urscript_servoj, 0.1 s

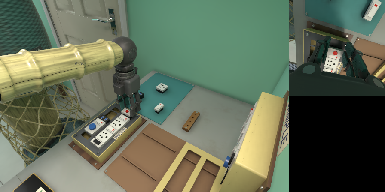R joints 102 36 73 112 -85 -77 -1, 671 -57 859, 0 -1 -100, 97 -26 0, 43. Torso joints 568. Camera 924 -485 1321, -31 70 -64, 93 37 -4
servoj([1.7747, 0.6200, 1.2718, 1.9465, -1.4806, -1.3516, -0.0194])
rq_move(158)
set_torso([0.568])

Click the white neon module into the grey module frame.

servoj([1.7664, 0.6174, 1.2588, 1.9450, -1.4931, -1.3362, -0.0169])
rq_move(180)
